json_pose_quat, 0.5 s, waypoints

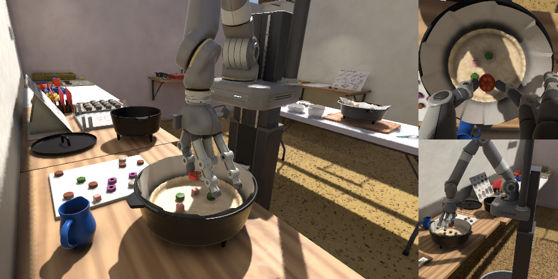R 447 202 151, 0 3 -100, 12 99 3, 33, tips 0 -31 176, 30 116 164, 0 24 178, -30 115 165. Base. Camera 810 601 439, -66 -66 -35, -72 70 5
{"arm": {"position": [0.447, 0.202, 0.151], "rotation": [0.001, 0.060, 0.998, 0.014], "gripper": 0.033, "thumb": [0.000, -0.031, 0.176], "index": [0.030, 0.116, 0.164], "middle": [0.000, 0.024, 0.178], "ring": [-0.030, 0.115, 0.165]}, "base": [0.000, 0.000, 0.000]}

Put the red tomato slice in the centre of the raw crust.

{"arm": {"position": [0.446, 0.203, 0.086], "rotation": [0.001, 0.061, 0.998, 0.015], "gripper": 0.029, "thumb": [0.000, -0.030, 0.176], "index": [0.030, 0.116, 0.163], "middle": [0.000, 0.023, 0.178], "ring": [-0.030, 0.119, 0.161]}}
